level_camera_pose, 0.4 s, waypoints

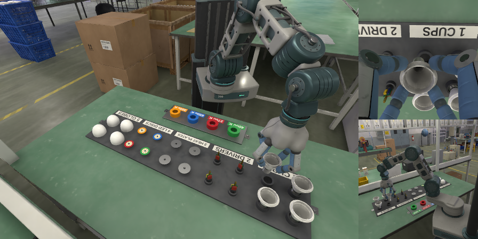R 275 462 330, 0 100 0, 30 0 -95, 50, tips 0 -34 157, 35 0 157, 0 35 157, -35 0 157. Base. Camera 575, -2 66 75, 100 3 0
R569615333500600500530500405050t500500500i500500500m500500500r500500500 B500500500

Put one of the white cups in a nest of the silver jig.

R544609361500600500530500405035t500509497i485500495m500485495r515500495
